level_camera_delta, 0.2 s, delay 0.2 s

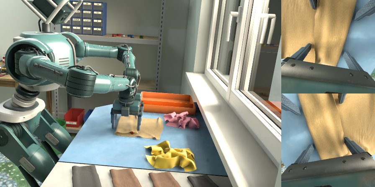R -37 482 1134, 2 99 17, 100 -1 -7, 102. L -30 484 1246, 0 99 -16, -100 1 8, 107. Base. Camera 1242, 2 28 96, 100 -6 0

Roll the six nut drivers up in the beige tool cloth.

R495500500500500500490 L496500501500500500490 B500500500
